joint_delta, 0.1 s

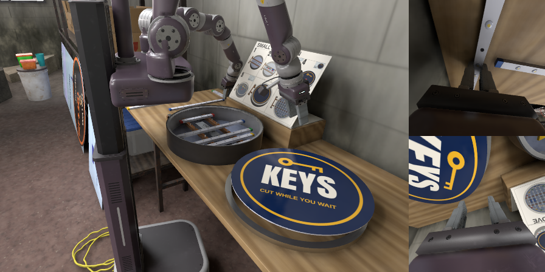R joints 12 3 62 88 47 7 -59, 458 -254 203, 37 1 -93, -1 100 1, 50. L joints 29 86 1 56 149 -35 -78, 490 500 16, -7 30 -95, -97 -26 -1, 17. Torso joints 871. Base. Camera -41 -923 530, 24 85 -46, 97 -26 2

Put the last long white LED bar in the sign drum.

R500499501500500500499500 L500476506523496506505483
